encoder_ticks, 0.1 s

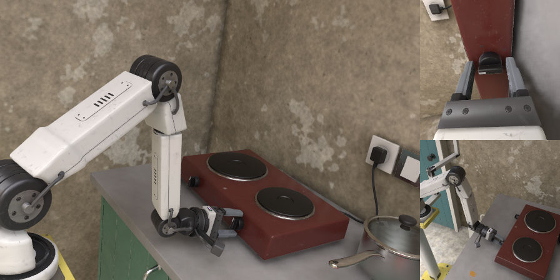R joints -11 53 121 21 -74 -95, 624 37 45, 97 -16 -18, -18 -1 -98, 46. Camera -20 -653 618, 57 74 -36, 81 -56 13
1919,2653,3419,2287,1209,970,46

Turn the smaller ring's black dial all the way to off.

1918,2652,3419,2288,1211,964,46
